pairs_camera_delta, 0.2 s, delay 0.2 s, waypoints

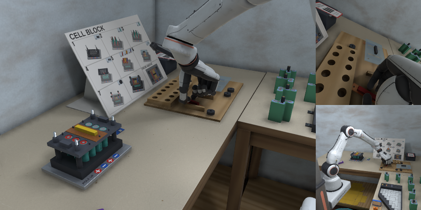R 119 -12 1064, -9 86 51, 70 -31 64, 3, tips 25 49 154, 25 85 157, 9 62 105, -14 58 94, -30 55 84. Base. Camera 469, 0 -90 -44

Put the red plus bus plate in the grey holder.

position x=+0 y=+0 z=+0 rotation rx=+0.1 ry=-0.4 rz=-0.1 grip=-3 thumb thumb_x=+0 thumb_y=+5 thumb_z=+0 index index_x=+1 index_y=-6 index_z=+0 middle middle_x=+0 middle_y=+0 middle_z=+0 ring ring_x=+0 ring_y=+0 ring_z=-1 little little_x=+0 little_y=+1 little_z=+0 | base forward=-1 left=+0 turn_left=+0.0
